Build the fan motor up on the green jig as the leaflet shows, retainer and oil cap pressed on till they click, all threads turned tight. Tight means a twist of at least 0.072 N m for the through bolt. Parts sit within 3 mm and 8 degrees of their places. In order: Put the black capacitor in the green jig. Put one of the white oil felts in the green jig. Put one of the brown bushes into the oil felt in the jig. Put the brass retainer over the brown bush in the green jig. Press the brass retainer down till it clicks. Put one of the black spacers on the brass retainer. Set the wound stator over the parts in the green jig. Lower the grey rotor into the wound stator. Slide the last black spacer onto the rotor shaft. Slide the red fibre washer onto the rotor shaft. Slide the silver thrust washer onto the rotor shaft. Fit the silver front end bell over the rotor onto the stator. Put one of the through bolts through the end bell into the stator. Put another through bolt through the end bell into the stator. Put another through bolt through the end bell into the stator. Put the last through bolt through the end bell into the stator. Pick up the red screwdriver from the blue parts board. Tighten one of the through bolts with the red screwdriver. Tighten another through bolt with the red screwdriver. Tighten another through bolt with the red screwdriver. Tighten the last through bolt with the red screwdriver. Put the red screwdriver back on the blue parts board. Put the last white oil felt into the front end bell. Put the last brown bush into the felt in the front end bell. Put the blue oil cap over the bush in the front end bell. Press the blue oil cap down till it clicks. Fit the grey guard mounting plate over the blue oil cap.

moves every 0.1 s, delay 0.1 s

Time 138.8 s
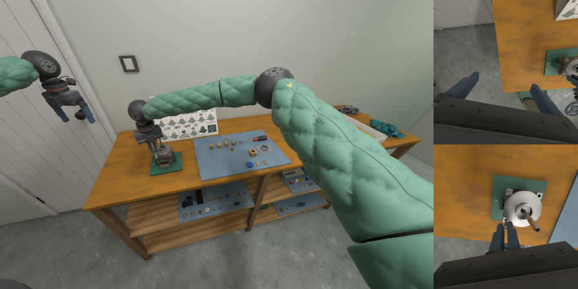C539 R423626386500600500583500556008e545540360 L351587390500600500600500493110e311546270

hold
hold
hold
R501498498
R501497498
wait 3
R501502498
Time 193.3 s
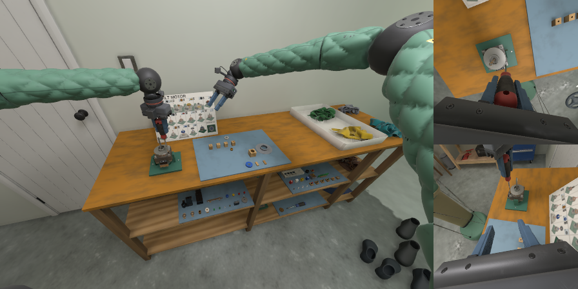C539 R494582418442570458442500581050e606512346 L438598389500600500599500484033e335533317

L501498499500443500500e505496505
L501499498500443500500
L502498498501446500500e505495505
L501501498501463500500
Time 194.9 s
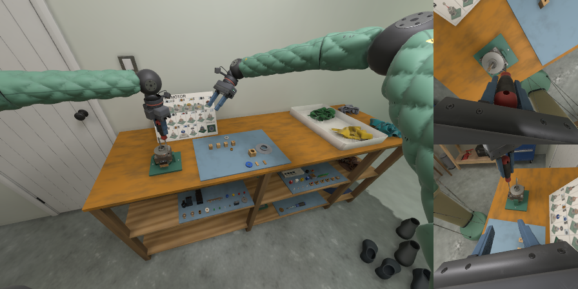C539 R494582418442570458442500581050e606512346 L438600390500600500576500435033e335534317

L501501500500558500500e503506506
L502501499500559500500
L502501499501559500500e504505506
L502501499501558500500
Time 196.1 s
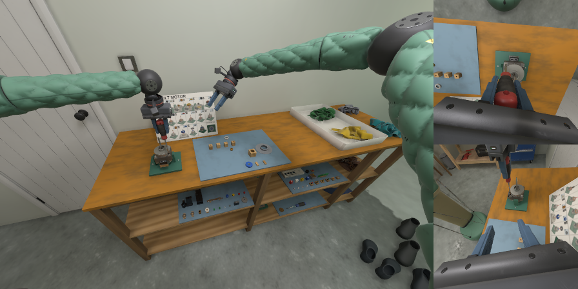C539 R494582418442570458442500581050e606512346 L438600389500600500400500502033e334539318

L502501499500540500500
L502501499500517500500
hold
hold
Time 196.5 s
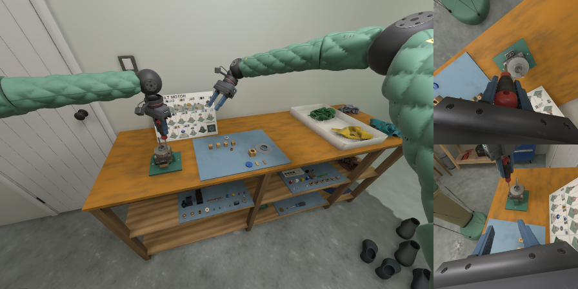C539 R494582418442570458442500581050e606512346 L438599390500600500416500554033e334540318

L501497498
L501493498500497500500
L502493499500479500500
L502495499500459500500e504497505
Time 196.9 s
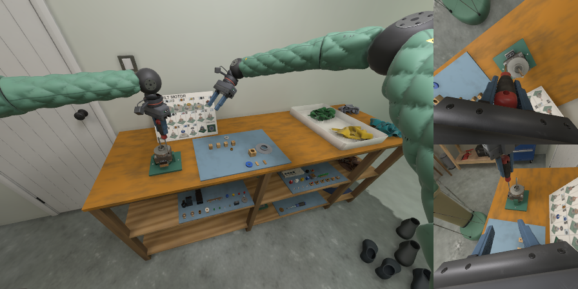C539 R494582418442570458442500581050e606512346 L438598389500600500414500551033e334540317

L501497499501447500500e504495504
L501497499501445500500
L501498498500445500500
L501498499500445500500e504498505
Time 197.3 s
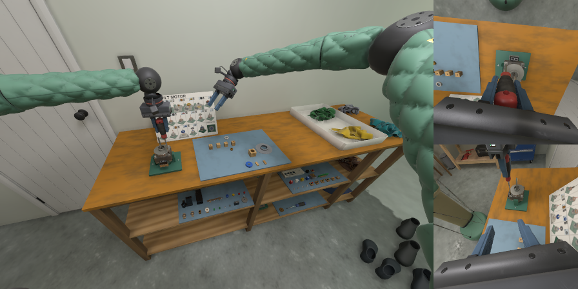C539 R494582418442570458442500581050e606512346 L438598389500600501402500479033e334538317

L501499499500446500500
L501498499500444500500e505495505
L501498499500445500500
L501497499500445500500
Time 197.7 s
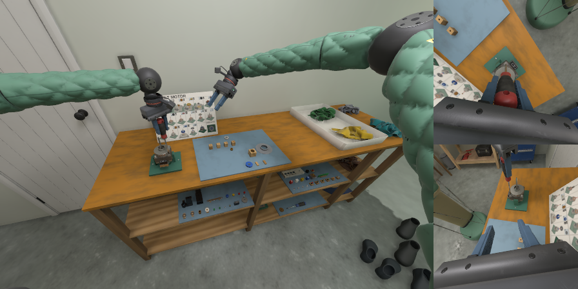C539 R494582418442570458442500581050e606512345 L438598389500600500446500416033e334537317

L501498498500446500500e504498505
L500498499500445500500
L501498499500446500500e503497504
L501499499500445500500
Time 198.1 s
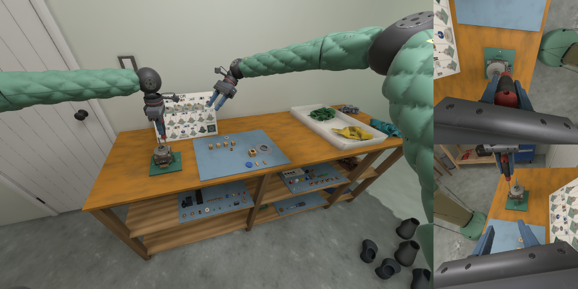C539 R494582418442570458442500581050e606512346 L438598390500600500521500402033e335535317

L501498498500445500500e504496504
L501498498500448500500
L501501498501468500500
L501505499500490500500
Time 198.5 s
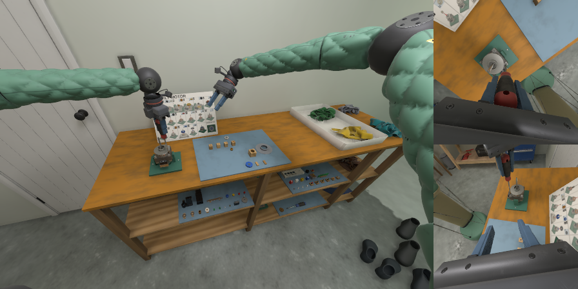C539 R494582418442570458442500581050e606512346 L438598389500600500581500441033e335533317

L501504499500519500500e504503506
L501501499500541500500e504503506
L501501499501551500500
L501501499500554500500e503507506
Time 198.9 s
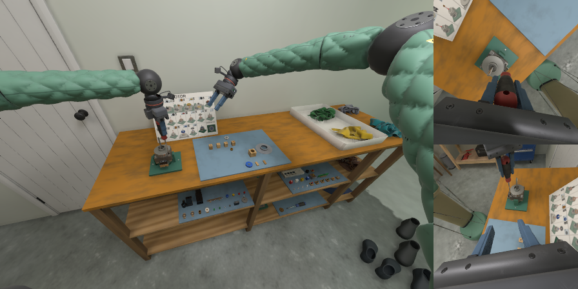C539 R494582418442570458442500581050e606512346 L438600390500600500557500418033e335534317

L501501499500554500500
L501501499501554500500e504505506
L501501499501555500500
L501501499501555500500
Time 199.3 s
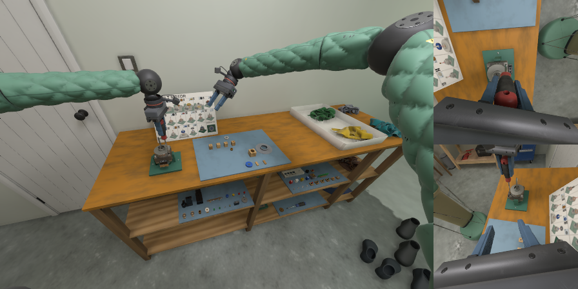C539 R494582418442570458442500581050e606512346 L438600390500600500486500401033e334536317

L502501499501556500500e503507506
L502501499501552500500
L502501499501533500500
L501501499501515500500
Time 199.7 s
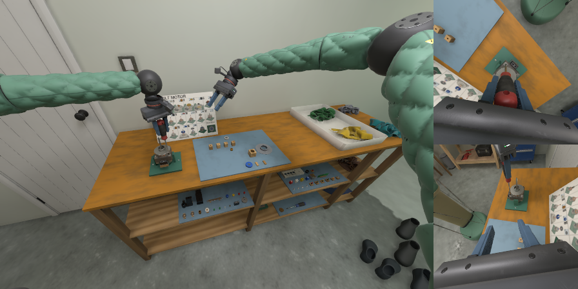C539 R494582419442570458442500581050e606513346 L438600390500600500424500435033e334538318

hold
hold
L501494499
L501487499501499500500
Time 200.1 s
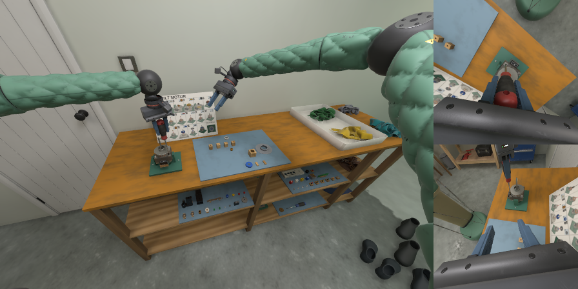C539 R494582419442570458442500581050e606513346 L438600390500600500421500439033e334538318

L500483499501489500500e503494502
L499482497501475500500e503492501
L496491496500459500500e501496500
L494497496500448500500e500499500
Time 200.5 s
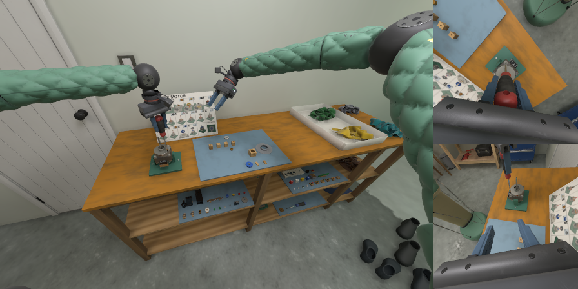C539 R494582418442570458442500581050e606512345 L437595389500600501437501422033e334535316

L493499498500443500500e500499500
L493499497500441500500e500500500
L493499497500442500500e499500499
L493498496500443500500e500498499
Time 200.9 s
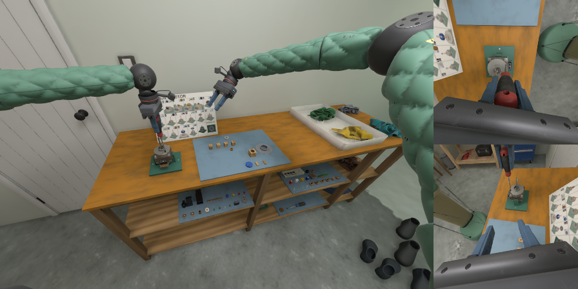C539 R494582418442570458442500581050e606512346 L434595388500600501513501401033e332535314

L493497496500443500500e500498499
L494497497500443500500e499499499
L494499497500443500500e500499500
L493498497500443500500e499499499
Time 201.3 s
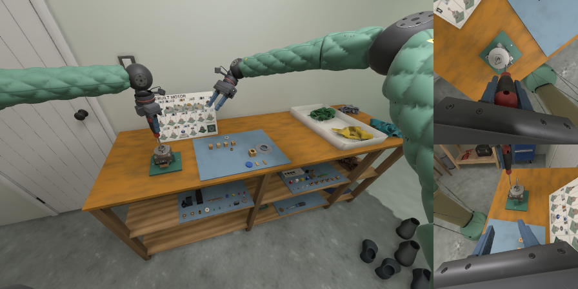C539 R494582418442570458442500581050e606512346 L431595388500600500582500442033e331534311

L493498497500443500500e499500499
L493498497500442499500e499499498
L494498496500443500500e498500498
L494497496501442500500e500498499
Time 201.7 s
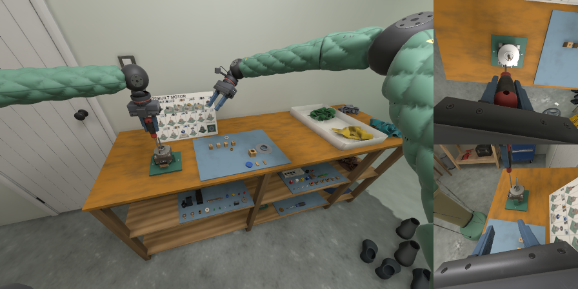C539 R494582418442570458442500581050e606512346 L428595387500600500598500520033e329533308

L493498496501440500500e500499499
L493498497500439500500e500498499
L493498497500440500500e500500500
L493498497500441500500e499500499
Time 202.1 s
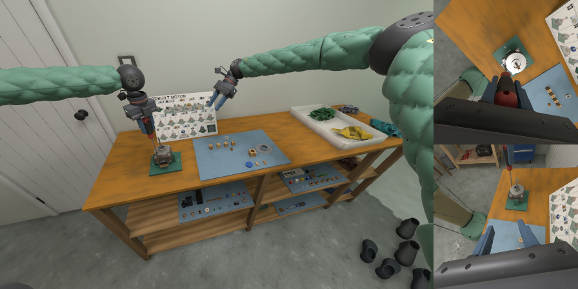C539 R494582418442570458442500581050e606512346 L425595386500600500550500587033e327532305

L494499496500448500500e499499499
L496500497500462500500e500500501
L499499498501478500500e503499504
L500499498500490500500
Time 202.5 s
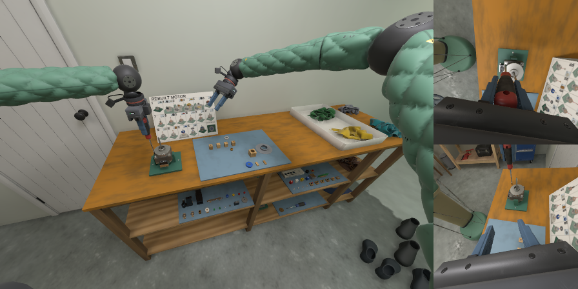C539 R494582418442570458442500581050e606512346 L422596385500600500488500599033e326532303

hold
L501498499
hold
L501499499
L501501499
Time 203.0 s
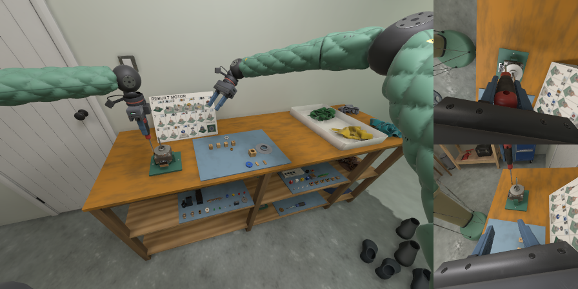C539 R494582418442570458442500581050e606512346 L422596385500600500482500598033e326531303

L502503499
L502504499
L501505498
L501505498
